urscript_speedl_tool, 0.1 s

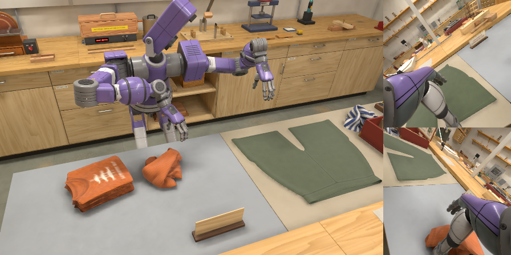R -49 782 1045, 0 100 -1, 77 0 -64, 90, tips 15 -6 124, 21 99 125, 4 99 125, -12 100 122. L 351 659 1220, 0 100 0, -33 0 94, 96, tips 15 12 123, 21 -106 124, 4 -106 125, -13 -107 122. Base. Camera 1721, 1 58 81, 100 -2 0

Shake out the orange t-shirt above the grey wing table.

speedl(in_tool([-0.030, 0.015, 0.099, -0.02, -0.01, -0.35]), a=5) # right
rq_move(16) # right
set_thumb([0.000, 0.000, 0.000]) # right
set_index([0.000, 0.000, 0.000]) # right
set_middle([0.000, 0.000, 0.000]) # right
set_ring([0.000, 0.000, 0.000]) # right
speedl(in_tool([0.000, 0.000, 0.000, 0.00, 0.00, 0.00]), a=5) # left
rq_move(0) # left
set_thumb([0.000, 0.000, 0.000]) # left
set_index([0.000, 0.000, 0.000]) # left
set_middle([0.000, 0.000, 0.000]) # left
set_ring([0.000, 0.000, 0.000]) # left
set_base([0.000, 0.000, 0.00])
